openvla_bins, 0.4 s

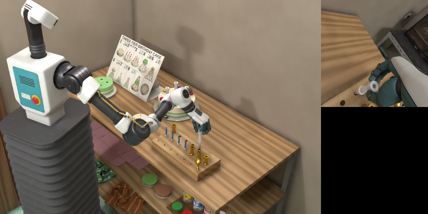R 199 118 2075, 0 82 57, 95 17 -25, 18, tips 15 30 124, 24 62 125, 6 64 125, -10 40 62, -22 40 56. Base. Camera 1443, 0 -82 -57

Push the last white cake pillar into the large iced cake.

111 73 171 129 97 106 9 128 128 128 128 128 128 128 128 128 128 128 128 128 128 128 128 128 128
